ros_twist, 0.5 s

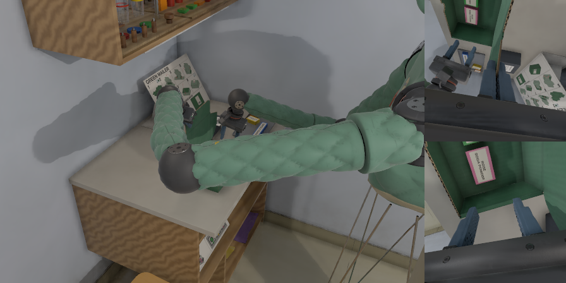R 765 -192 117, 18 0 -98, 98 3 18, 53. L 854 -2 266, 1 -58 -82, 100 2 0, 2. Base. Camera 150 1107 1048, 40 -74 -55, -88 -48 1

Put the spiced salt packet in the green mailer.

right_twist: {linear: {x: 0.013, y: -0.261, z: -0.018}, angular: {x: 0.00, y: 0.04, z: -0.04}}
right_gripper: {position: 0.058}
left_twist: {linear: {x: 0.000, y: -0.003, z: 0.000}, angular: {x: 0.00, y: 0.00, z: 0.00}}
left_gripper: {position: 0.000}
cmd_vel: {linear: {x: 0.000, y: 0.000}, angular: {z: 0.000}}
